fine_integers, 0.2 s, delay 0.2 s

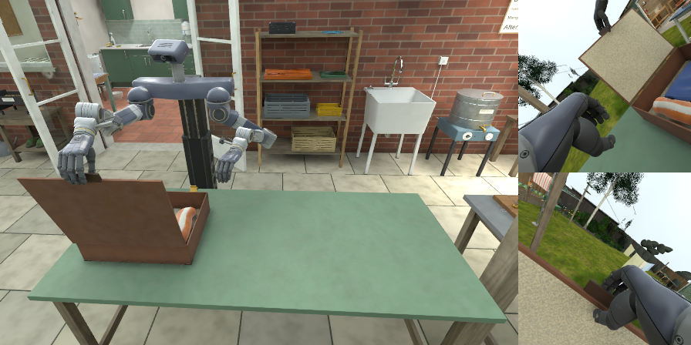R 802 -56 1285, 37 11 -92, 92 12 38, 36, tips 15 21 124, 21 73 125, 4 73 125, -12 74 122, -28 75 109. L 472 292 1083, 46 -9 -88, -81 36 -46, 30, tips 15 -24 124, 21 -70 125, 4 -69 125, -12 -70 121, -27 -72 109. Base. Camera 1488 544 1744, -85 -8 -52, -8 100 -2
80166,-5635,128531,18932,21863,4877,3639,1526,2145,12446,2081,7251,12538,426,7317,12545,-1237,7359,12206,-2768,7491,10926,47241,29212,108336,-15304,22886,-4899,3027,1492,-2421,12432,2089,-6960,12541,398,-6937,12511,-1220,-6952,12142,-2704,-7224,10915,0,0,0

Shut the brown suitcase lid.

80168,-5623,128527,18933,21862,4876,2537,1539,2798,12389,2078,6735,12519,428,6961,12493,-1236,6902,12205,-2770,7134,10927,47240,29227,108333,-15305,22886,-4898,3044,1421,-2436,12418,2093,-6988,12539,393,-6972,12515,-1223,-6945,12145,-2703,-7206,10914,8,4,-1
